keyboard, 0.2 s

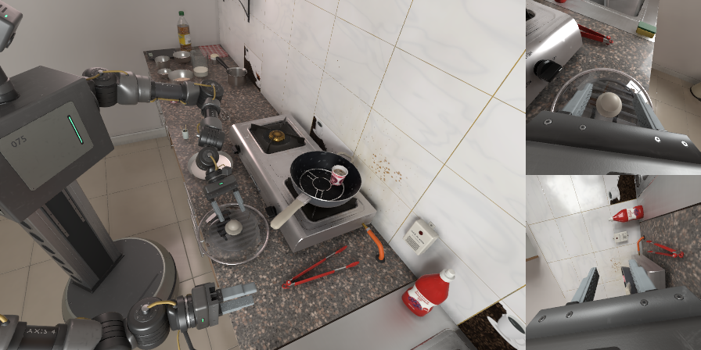R 6 622 248, 95 7 31, -6 100 -4, 55. L -61 764 581, 46 57 -68, -83 0 -56, 73. Camera 866, 4 70 71, 100 -6 0

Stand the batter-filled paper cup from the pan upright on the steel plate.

L> d14 r38 w7 q3 z3
